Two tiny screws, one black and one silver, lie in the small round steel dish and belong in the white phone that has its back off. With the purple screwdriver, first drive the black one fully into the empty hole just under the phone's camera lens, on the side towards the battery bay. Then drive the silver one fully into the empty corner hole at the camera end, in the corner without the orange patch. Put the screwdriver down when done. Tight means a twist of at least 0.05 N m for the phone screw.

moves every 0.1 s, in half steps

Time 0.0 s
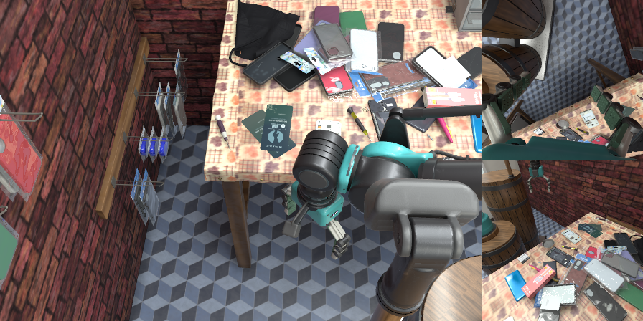C556 R520733363500600500435500576116

R501498499500500500460
R494500511500496500460
R485504528500490500460
R473510550500482500500
R463514571500476500500
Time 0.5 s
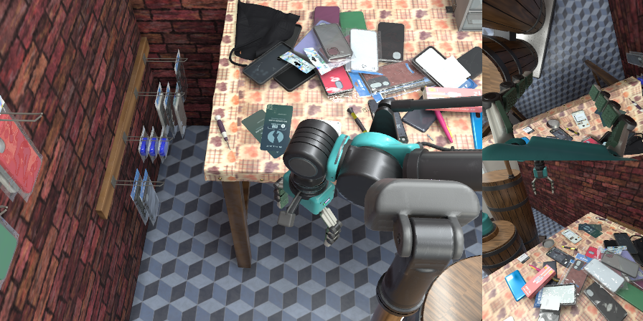C556 R516735371500600500428500569106

R454518588500472500460
R449520600503466500460
R446522606503464500460
R445522607501464501460
R443520606501464501460
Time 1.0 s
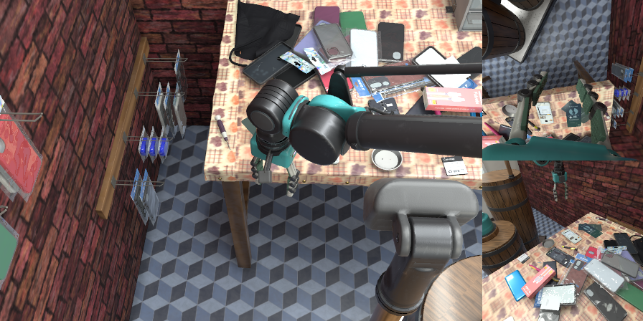C556 R501741400500600499409500542056

R445520605503464500464
R446520606503464500500
R446520606501464501500
R443520606501464501500
R443522606501464501500
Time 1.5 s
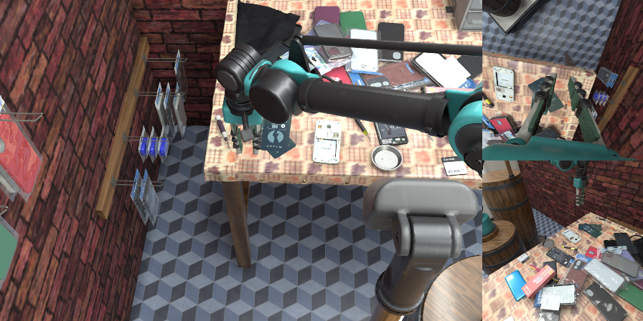C556 R485747429500600499400500509026

R445522605501464501500
R446520606503464500500
R443520606503464500500
R443520606503464503500
R454530588503470503500
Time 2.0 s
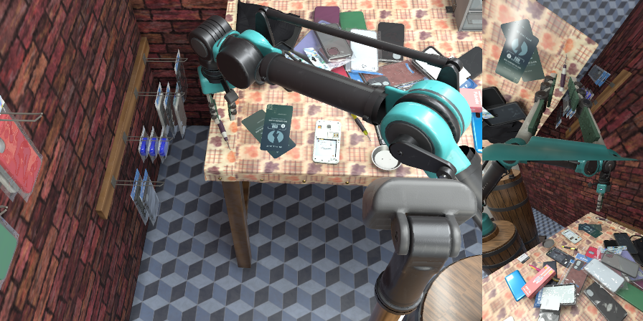C556 R471754459500600499403500475026

R469546560501478501500
R481550532501488501500
R493542510
R499528499
R500514497
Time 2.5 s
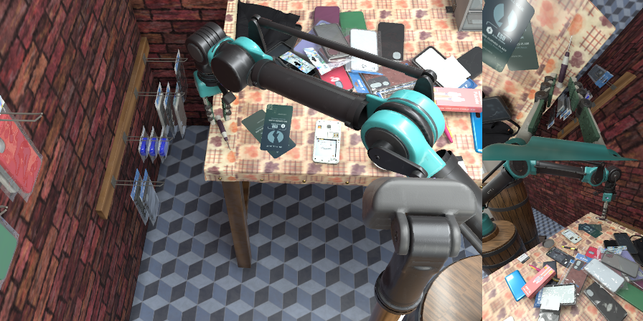C556 R467766465500600500405500468026

R500506497
hold
hold
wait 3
R500494497
R500492497
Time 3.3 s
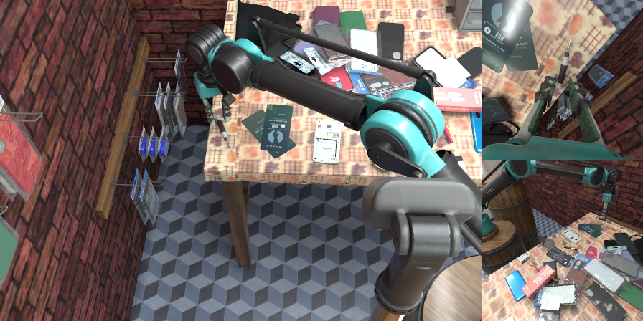C556 R467766465500600500405500468026

hold
hold
R501498499
R503500497
R504506493
R506514486
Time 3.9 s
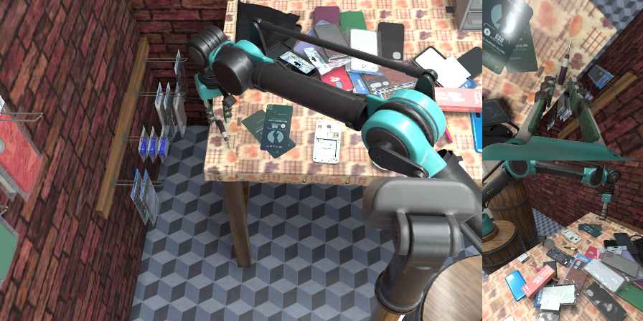C556 R468768464500600500405500468026

R505516490500502500500
R502516496
R501514499
R500514497
R501510499
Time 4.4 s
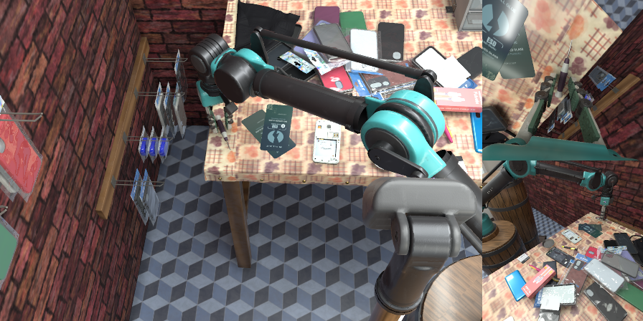C556 R468773463500600500405500469026

R501506499
R501502499
R499502499
R499502499
R501502499
R501502499
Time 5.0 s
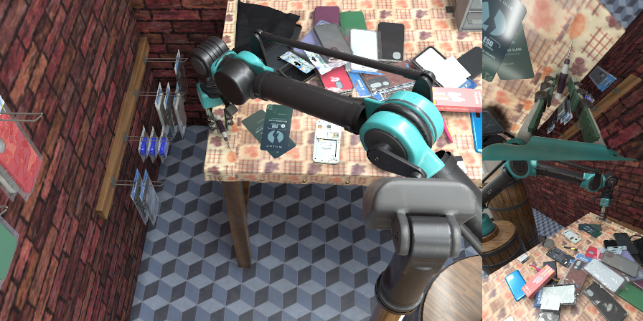C556 R468774463500600500405500469026

hold
hold
R501496499500500500490
R501492499500500500490
R501490499500500500474
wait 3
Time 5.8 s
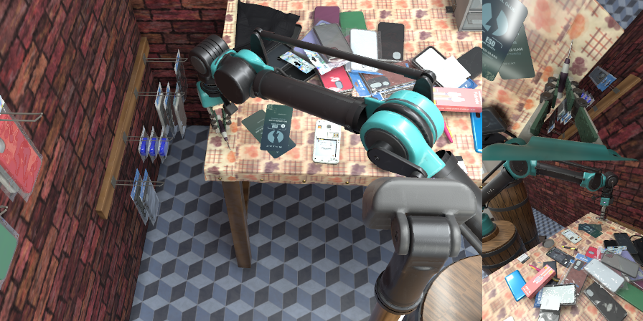C556 R468773463500600500405500469014

hold
hold
R500476497
R502456496500494500500
R506454486501470501500
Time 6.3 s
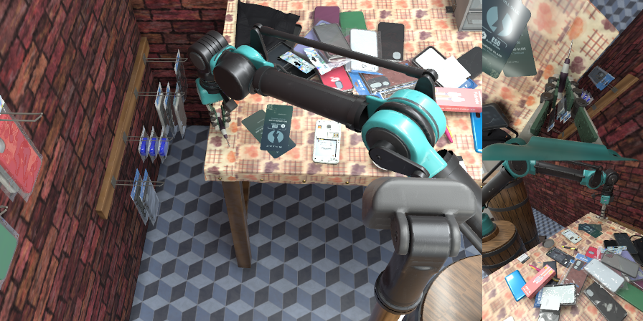C556 R468769463500600500406500467013

R512462475501442501500
R518476464500420500500
R521490461500408500500
R519498460501402499500
R521498458500402497500
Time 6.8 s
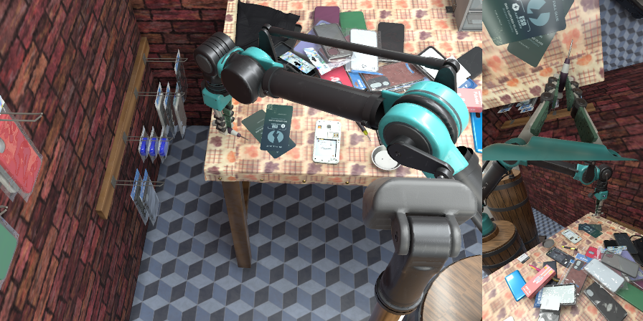C556 R473764454499600501454500411013

R521498458499402499500
R519498460500402500500
R518498458500402500500
R521498458499402499500
R522498460499402499500
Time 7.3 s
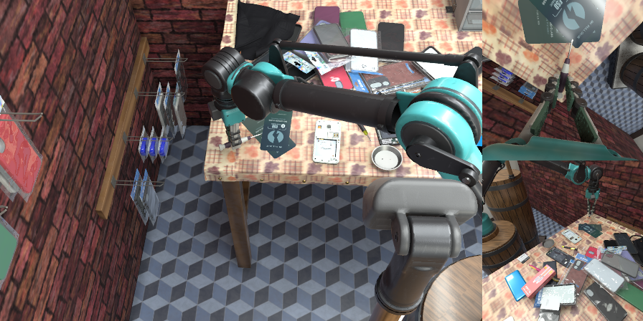C556 R478764444500600500535500406013

R519498460500402500500
R519498460500404500500
R518500461500410500500
R515508469500428500500
R510518479500450500500
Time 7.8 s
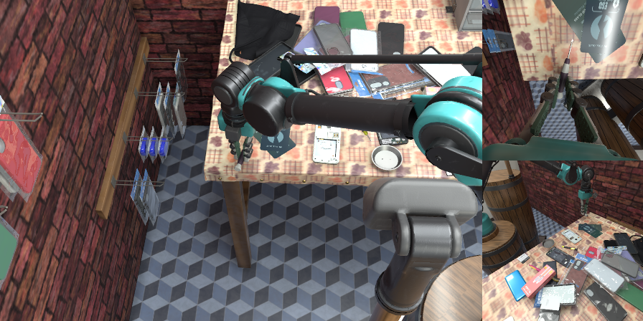C556 R483765434500600500595500468013

R506526489500474500500
R502528496
R500522500
R501514499499500499500
R501506499
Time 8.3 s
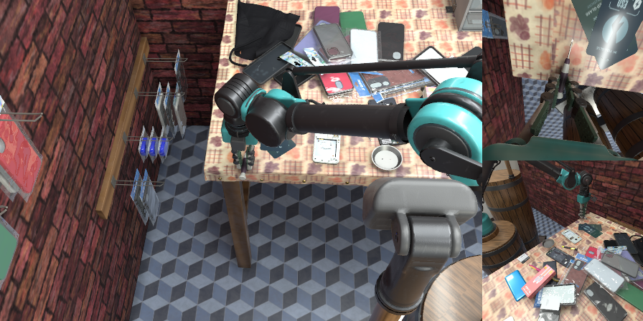C556 R484772432500600500599500485013

hold
hold
hold
R501496501
R503498506
R501498507
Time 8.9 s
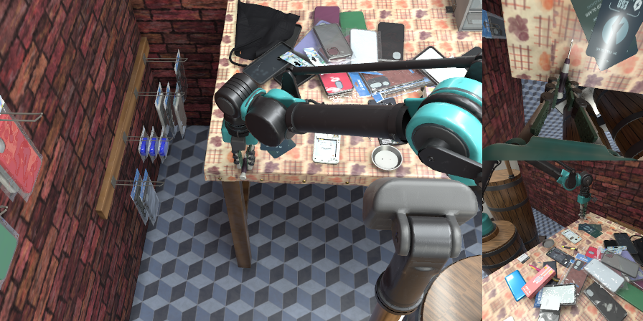C556 R484773433500600500599500485013

R501498507
hold
hold
hold
R500496497501500501516
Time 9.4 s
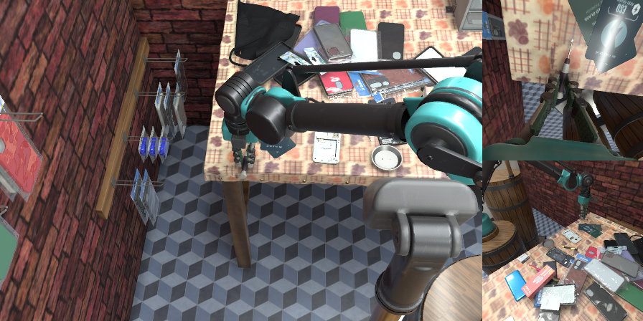C556 R484773434500600500599500485013

hold
hold
hold
hold
hold
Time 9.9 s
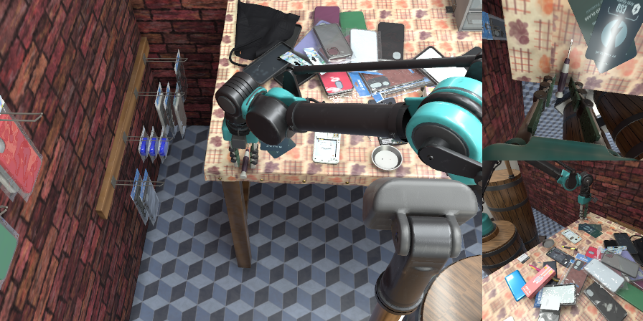C556 R484773434500600500599500485029

R501496499504500499500
R501496499514500498500
R500494497524500496500
R500492497534500495500
R500494494540500493500
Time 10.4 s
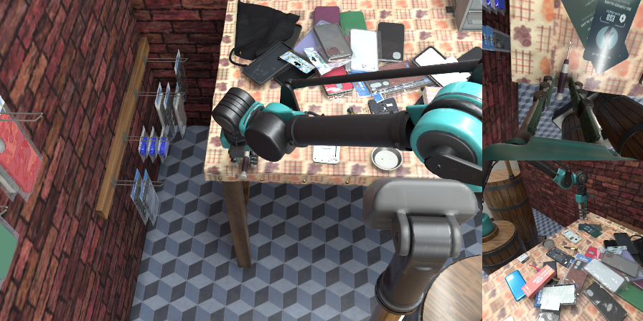C556 R484772433503598521599500485029

R500494494543500493500
R500494497545500493500
R500496497548500493500
R499498496548500493500
R499498496545500493500
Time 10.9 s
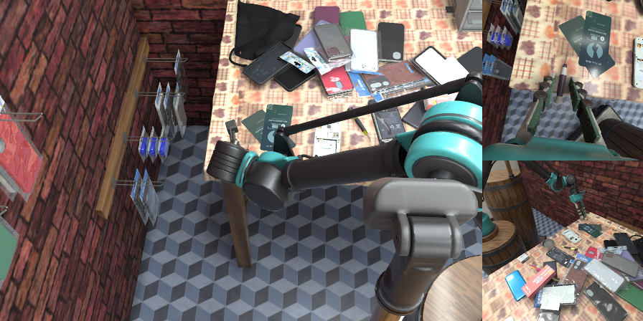C556 R484772433508582556599500485029

R502498496545500493500
R501500499545500493500
R501502499545500493500
R500502500545502493500
R501502499545502493500
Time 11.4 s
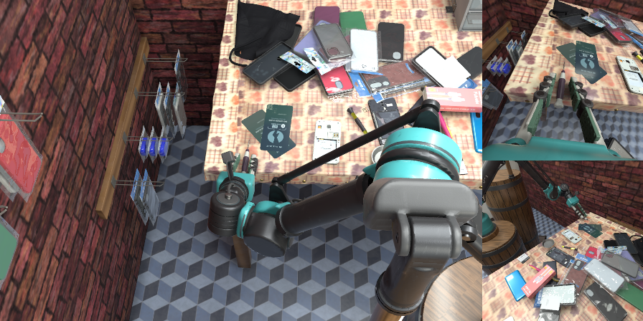C556 R484772433513550585599501485029

R501504499544500491500
R500504500544500491500
R501504501544502494500
R501506501541502494500
R501504501536500494500
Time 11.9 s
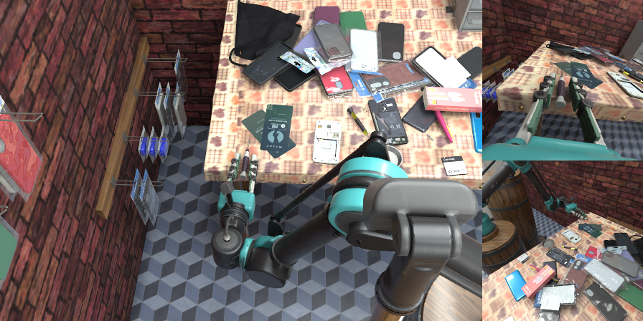C556 R484774433515511598599500485029

R501502501527500496500
R501502501520500498500
R500502500511502497500
R500498500504502499500
R501496499
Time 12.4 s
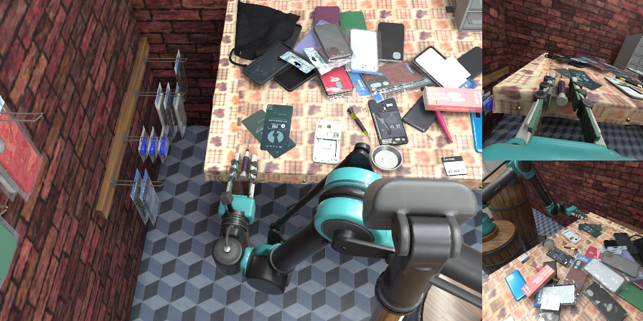C556 R484775434516495599599500484029

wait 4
R500498500
hold
R500498500
hold
hold
R501496499500500500471
hold
hold
hold
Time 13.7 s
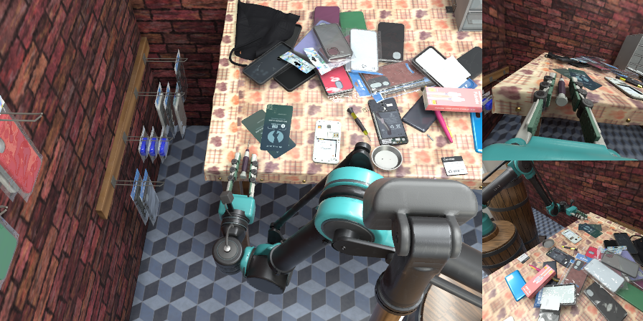C556 R484775434516495599599500484029

hold
hold
hold
hold
hold
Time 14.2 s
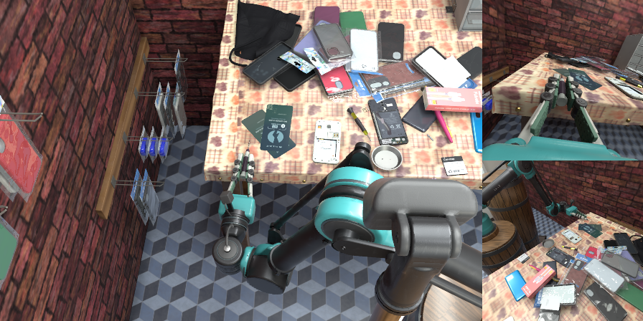C556 R484775434516495599599500484013

hold
hold
hold
R500478500
R501456499
R511444497492498500500
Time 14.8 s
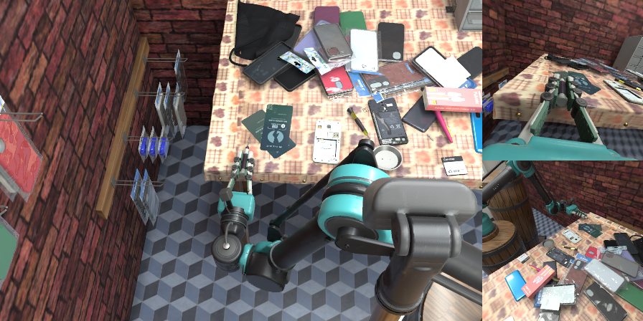C556 R484771434516495599599500484013

R520442495483496500500
R531450495472494499500
R540458495463492499500
R542462498460492499500
R544466500459492497500
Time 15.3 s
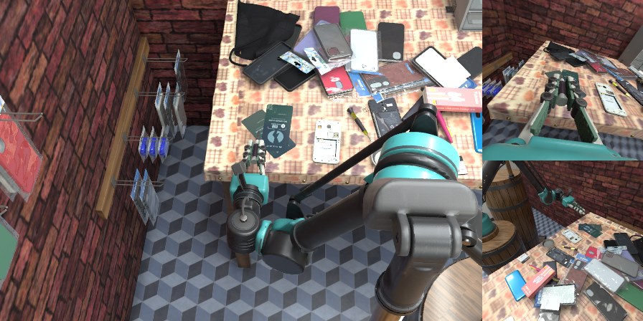C556 R492759433511519598599496490013

R544466503458492499500
R544466503459492500500
R545468504458492499500
R546470508458492499500
R552472508458492499500
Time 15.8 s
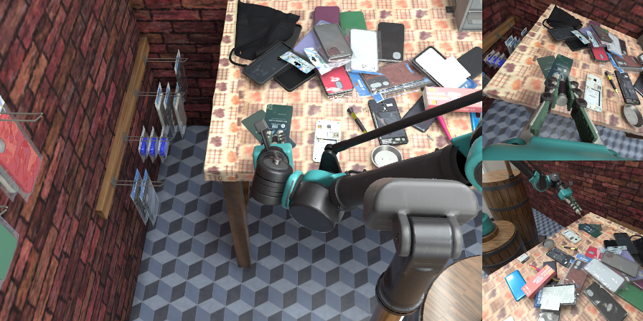C556 R504751435505556582600492499013

R558476509459492500500
R565480507459492500500
R572484506459492497500
R575488506459492497500
R575490509458494499500
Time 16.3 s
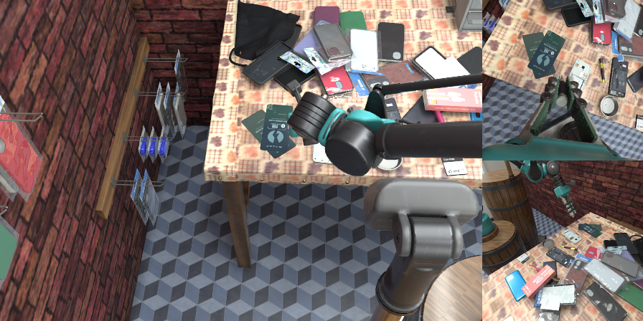C556 R521746437500584554599493510013

R575492509456494497500
R578496509456492497500
R586502504460492499500
R596508497466494499500
R598512490476496498500
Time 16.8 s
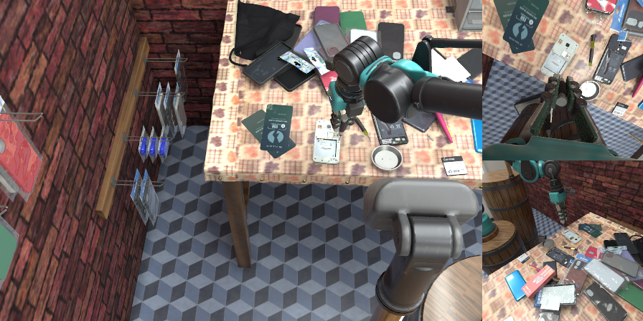C556 R546746439498599514598499520013

R594514486484498498500
R580514485489498497500
R563512488492498497500
R546514490
R533516491499500499500
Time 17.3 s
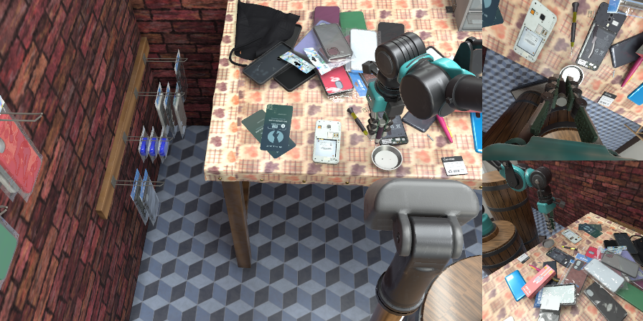C556 R566751436499600504598501522013

R521514494
R513512496
R506510497
R503508497
hold
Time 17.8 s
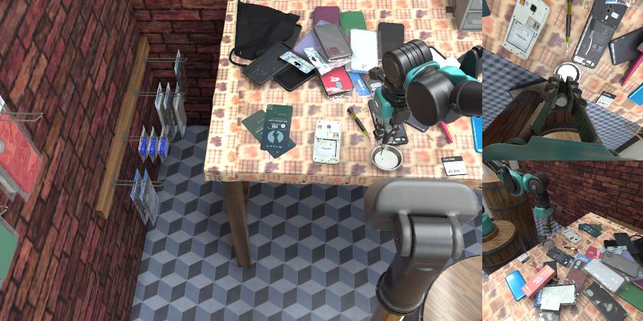C556 R569755435499600503598500522013

hold
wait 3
R503500497
R504504499
R506504500
R506502500
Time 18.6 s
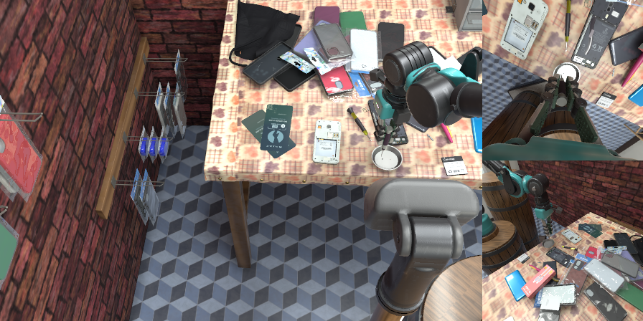C556 R570756435499600503598500522013

R507504499
R506504497
R503502497
R501502499
R501502499
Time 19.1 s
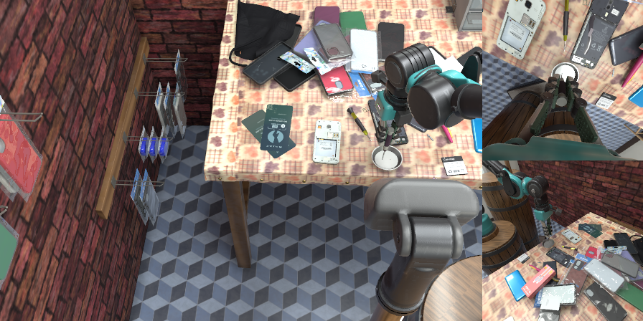C556 R571757435499600503598500522013

R501502499
hold
R500500497
R500502497
hold
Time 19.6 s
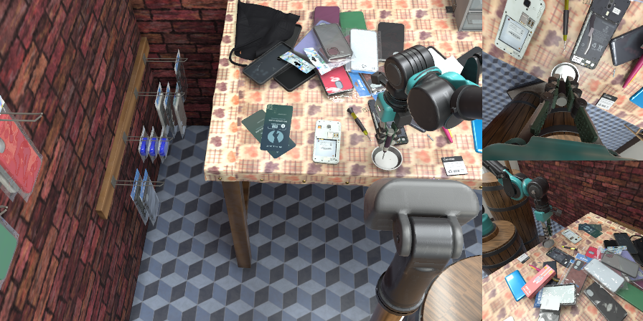C556 R571758435499600503598500522013

hold
R501498499
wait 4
R500498497
hold
hold
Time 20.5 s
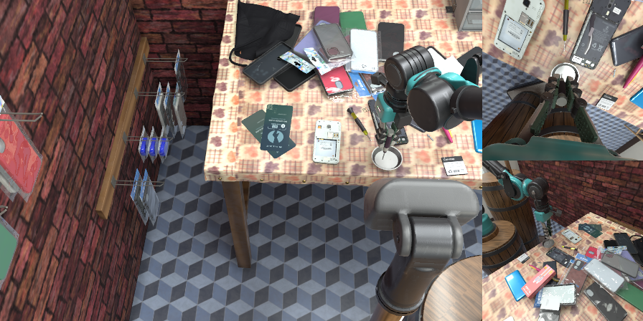C556 R571759435499600503598500522013

R500498497
R500500497
hold
hold
R500480497
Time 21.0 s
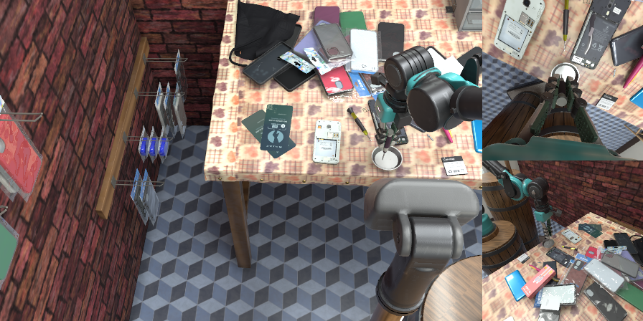C556 R571758435499600503598500522013

R497462500
R480460516500498500500
R458468534500496500500
R438482551500494500500
R428492560500492500500
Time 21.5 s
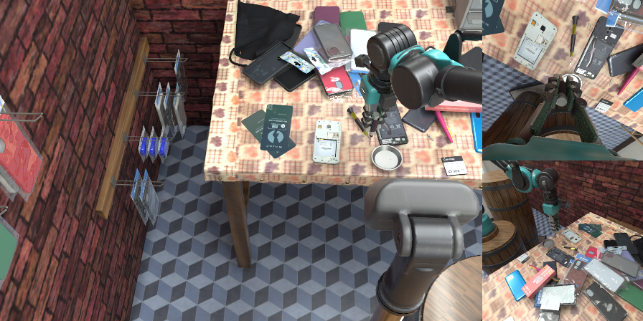C556 R560751444500600503597500525013

R426496562501492501500
R432498556501492501500
R444498545501494501500
R457500536501496501500
R468506525
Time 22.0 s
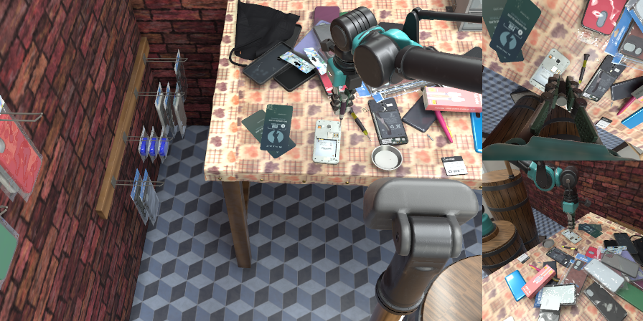C556 R545751458499600503595500530013

R477510516501498501500
R487512510
R494512506
R497508503
R499506499
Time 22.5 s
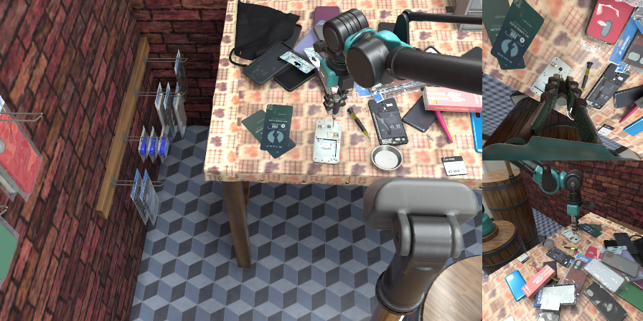C556 R542755460499600503595500531013

R500502497
hold
hold
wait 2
R497498497
R494500497
